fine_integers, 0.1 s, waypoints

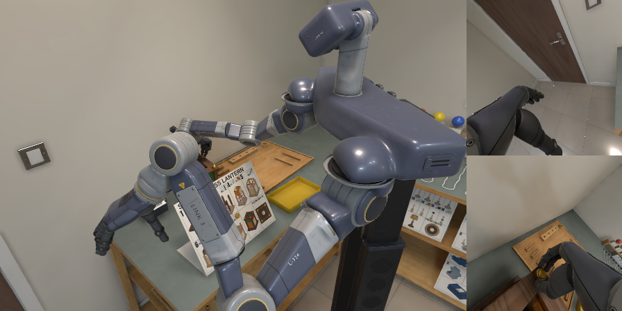R 452 -654 210, 0 0 -100, -50 -87 0, 22, tips 14 27 125, 24 64 125, 5 63 125, -11 43 56, -22 42 51. L 536 210 504, 0 0 -100, -100 0 0, 96, tips 15 12 123, 21 -106 124, 4 -106 125, -13 -107 122, -28 -104 102. Base. Camera 338 689 963, -3 -87 -49, -100 6 -4
45249,-65356,21008,-30346,8043,53,2203,1388,2651,12462,2378,6443,12538,536,6265,12494,-1054,4300,5562,-2203,4169,5060,53557,20978,50405,22202,-22201,-36,9600,1505,1199,12308,2110,-10567,12423,401,-10621,12530,-1254,-10687,12155,-2814,-10438,10222,0,0,0

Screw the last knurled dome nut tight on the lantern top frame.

45076,-65451,20934,-30926,5454,41,2488,1502,2586,12457,2385,6768,12548,535,6578,12507,-983,4253,5590,-2161,4165,5064,53519,20953,50434,22208,-22208,-12,9600,1505,1199,12308,2110,-10567,12423,401,-10621,12529,-1254,-10687,12155,-2814,-10438,10222,-33,-18,-1
